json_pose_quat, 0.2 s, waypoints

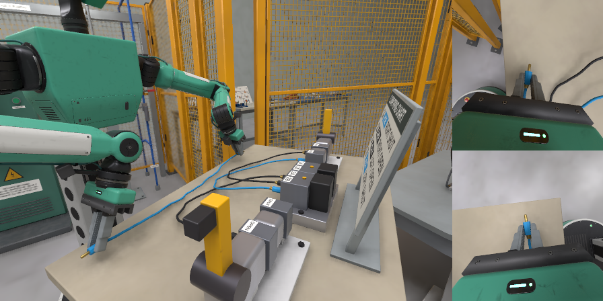R 453 -286 43, 0 -46 -89, -100 0 0, 14. L 462 375 41, 12 43 -89, 96 -28 0, 14. Camera 884 -474 352, -48 83 -30, 87 49 -5
{"right": {"position": [0.453, -0.286, 0.043], "rotation": [0.170, 0.688, -0.685, 0.168], "gripper": 0.014}, "left": {"position": [0.462, 0.375, 0.041], "rotation": [0.141, -0.778, -0.584, -0.184], "gripper": 0.014}}

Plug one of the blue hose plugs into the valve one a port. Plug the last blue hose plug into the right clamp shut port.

{"right": {"position": [0.457, -0.279, 0.082], "rotation": [0.160, 0.720, -0.651, 0.180], "gripper": 0.000}, "left": {"position": [0.466, 0.370, 0.079], "rotation": [0.128, -0.805, -0.547, -0.192], "gripper": 0.000}}
